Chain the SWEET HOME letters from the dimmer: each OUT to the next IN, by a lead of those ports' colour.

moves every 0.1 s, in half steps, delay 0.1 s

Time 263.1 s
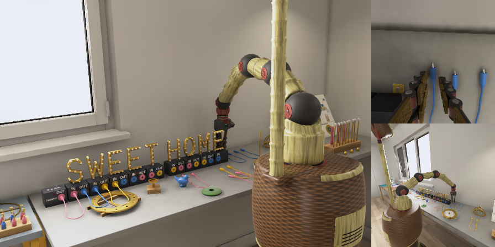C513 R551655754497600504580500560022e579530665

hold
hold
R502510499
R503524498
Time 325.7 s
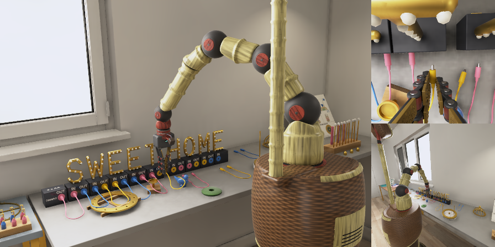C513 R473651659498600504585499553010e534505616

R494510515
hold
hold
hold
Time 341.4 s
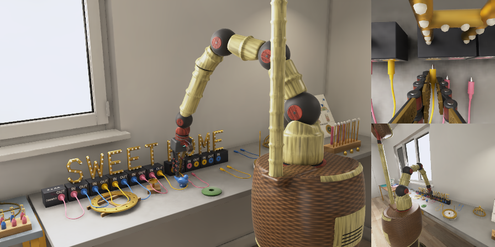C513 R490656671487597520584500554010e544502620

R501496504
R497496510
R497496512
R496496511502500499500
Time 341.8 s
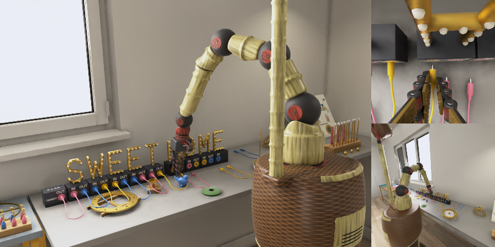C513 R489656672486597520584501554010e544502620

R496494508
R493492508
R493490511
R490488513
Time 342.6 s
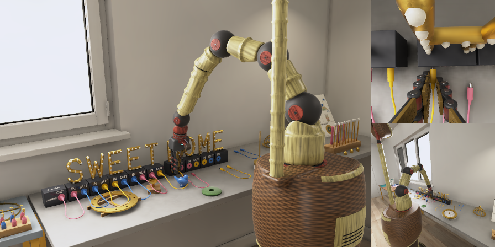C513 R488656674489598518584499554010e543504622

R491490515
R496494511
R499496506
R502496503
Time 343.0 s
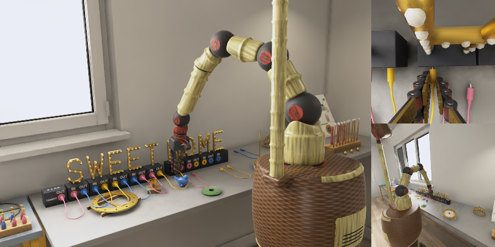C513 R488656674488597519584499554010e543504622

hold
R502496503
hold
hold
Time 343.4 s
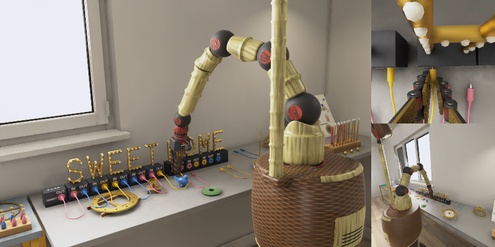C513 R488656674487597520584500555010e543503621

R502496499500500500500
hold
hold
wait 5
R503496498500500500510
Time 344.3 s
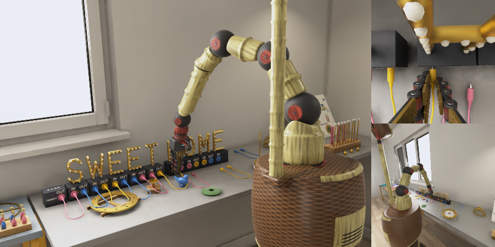C513 R488656674487597520584500555010e543503621

R503496498500500500507
hold
hold
hold
hold
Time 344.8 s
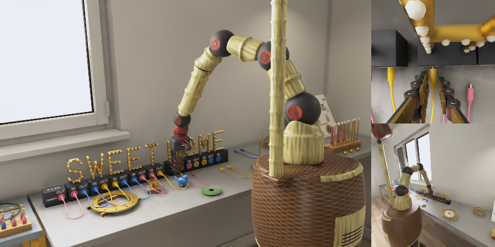C513 R488656674487597520584500555017e543503621

R503496500497500500500
R504496499491502495500
R508496497483502488500
R507496492479500486500
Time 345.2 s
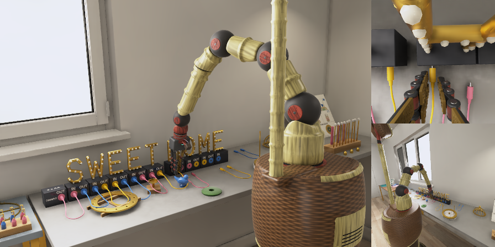C513 R488656674490598516584500554017e543504622

R509496488477500487500
R507494492487500493500
hold
hold
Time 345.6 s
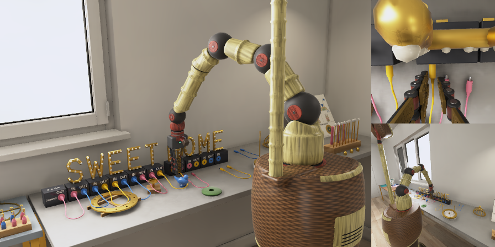C513 R489655673497600504584500554017e541506625

R502498499500500500483
hold
R503498500
hold
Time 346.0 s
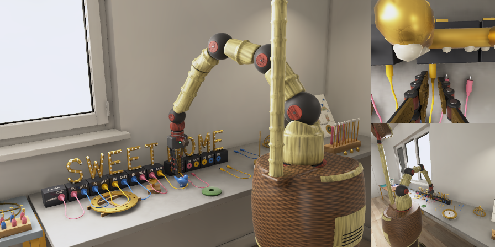C513 R489655673498600504584500554017e541506625

hold
hold
hold
hold
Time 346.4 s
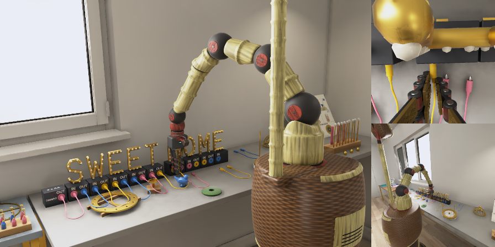C513 R489655673497600504584500554009e541506625

hold
hold
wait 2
R499494506
R495490509
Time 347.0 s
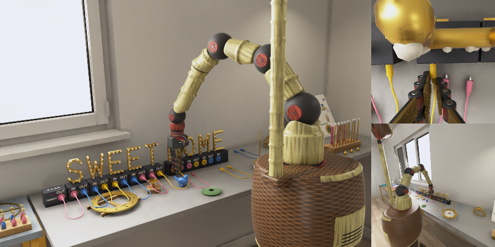C513 R489656673497600504584500555008e541506625

R491488515
R488488520
R484486525
R482484529
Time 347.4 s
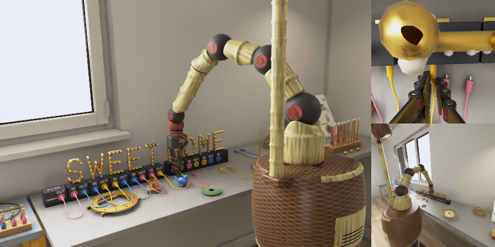C513 R489655673499600502584500555008e541507626

R480482533
R477482536
hold
hold
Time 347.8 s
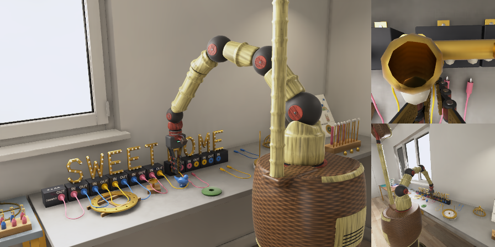C513 R488655674500600500584500554008e540509627

R489484519
R497488510
R504492502
R508492497505500504514
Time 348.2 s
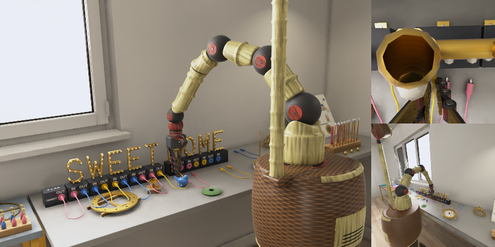C513 R488656674499600502584500555008e540508627

R509492495
hold
hold
R506492498501502502500
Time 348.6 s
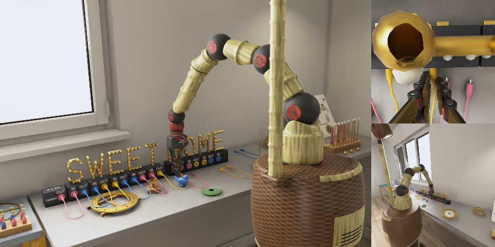C513 R489656674498600504584500555012e541507626

hold
hold
R502498499
hold
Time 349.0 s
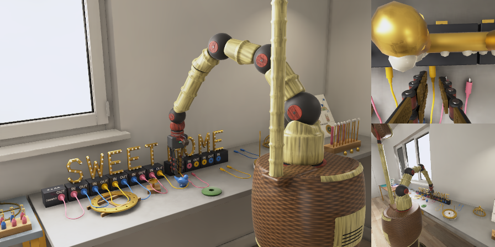C513 R489655673497600504584500554022e541506625

hold
hold
R510486487
R522476476500502500500
R544480469500506500500
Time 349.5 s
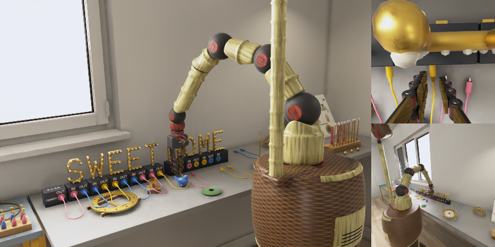C513 R489655673497600504584500554022e542505625

R559492472500512500500
R545506496500514500500
R515512519500514500500
R498510520
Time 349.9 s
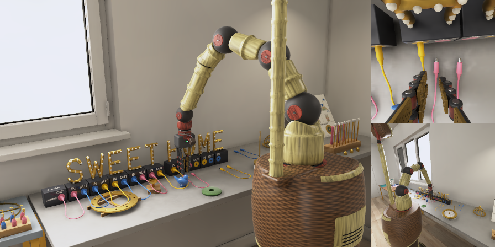C513 R498653668497600505588500548022e546500623

hold
R502494499
hold
hold
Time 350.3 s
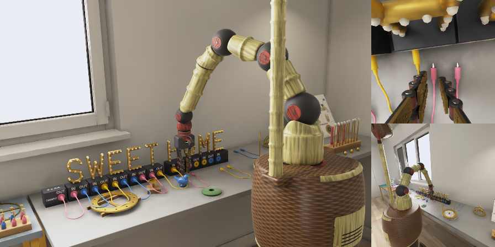C513 R498655671498600505589500545022e545502624

R503498500
R501500502
hold
hold
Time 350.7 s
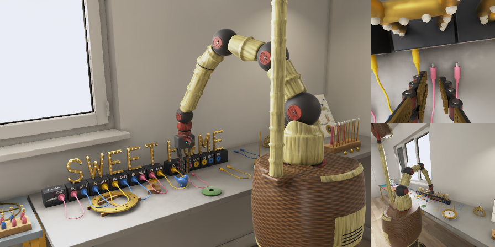C513 R498655671498600505589500545022e545502624

hold
R503510498500502500500
R505526496
R505534496500502500500
R504526499
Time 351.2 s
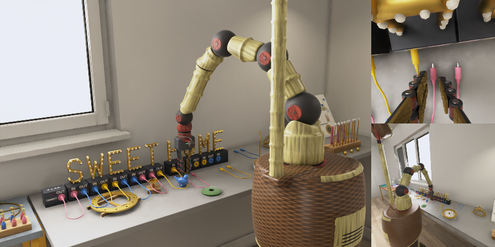C513 R498658670498600505590500544022e544504625

R504512499
hold
hold
R502500499500500500478
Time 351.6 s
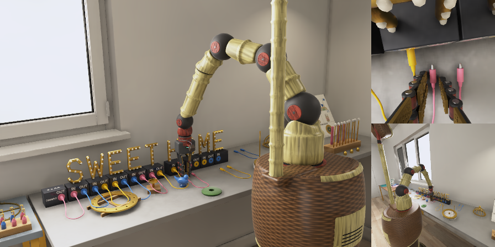C513 R498661670498600505590500544022e544507626

hold
hold
hold
hold
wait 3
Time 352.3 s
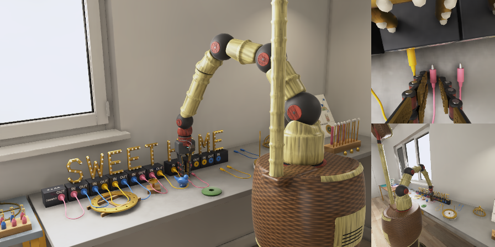C513 R498661670498600504590500544021e543507626

hold
R504498499
hold
hold
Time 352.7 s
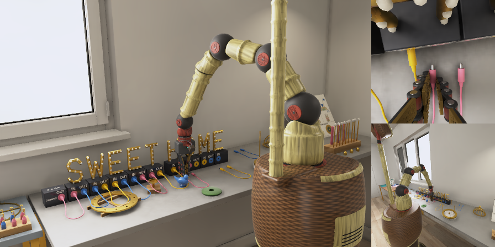C513 R498662670498600504590500544011e543507626

hold
hold
R503482500
R504468502500498500500
R506460521500492500500
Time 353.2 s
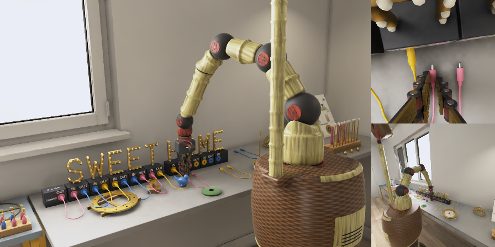C513 R498660670498600505590500544010e544506626

R510468535499486498500
R505480542499484498500
R500492533500486500500
R499498518
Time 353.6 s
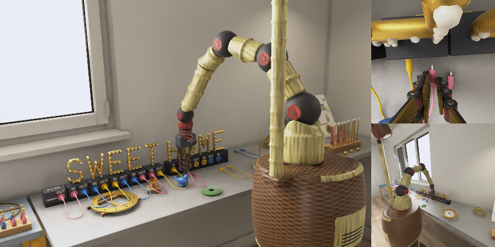C513 R499655677498600503585500552010e546504628

hold
hold
R502494499
hold
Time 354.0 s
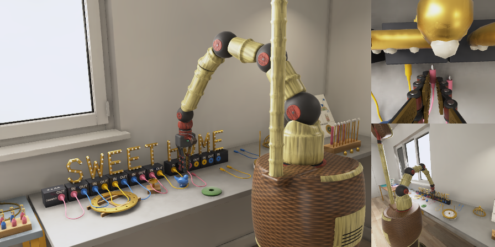C513 R499655678498600504584500554010e546505629

hold
hold
R502496499
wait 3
R500496503
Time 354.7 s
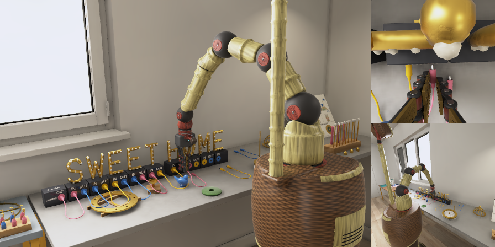C513 R498655678498600504584500554010e546505628

R498496507498498501500
R496496508
R496496511
R496494511
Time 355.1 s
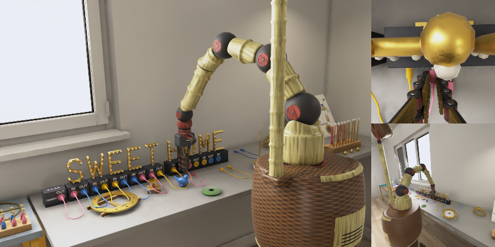C513 R497655680497600503584501555010e546505629

R493492511
R491492512
R489490516
R488490517
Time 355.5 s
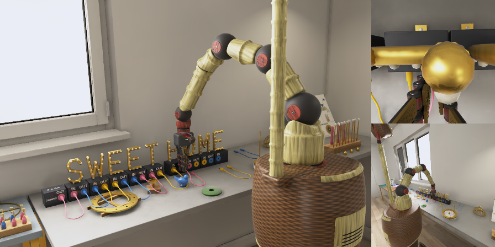C513 R497655681498600502584500554010e546507630

R486488521
R488488517504500502500
hold
R493492508
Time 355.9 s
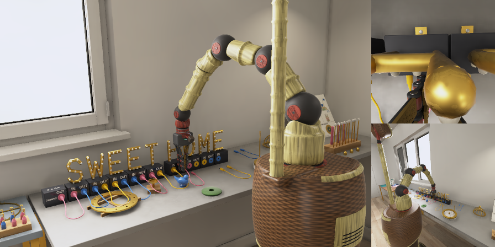C513 R496655682499600501584500554010e545508631

R500494503
R502496499
R506496495
hold
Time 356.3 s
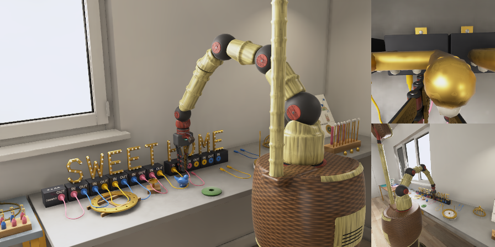C513 R496655682498600503584500554010e545507630

hold
R505496494500500500512
R505496496
hold
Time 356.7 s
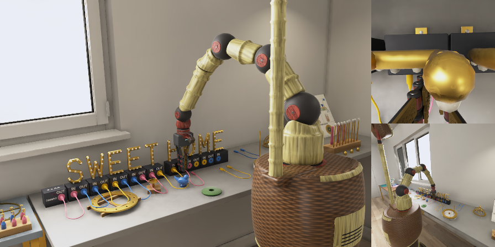C513 R496655682497600504584500554010e546506630

hold
R502496499
hold
hold
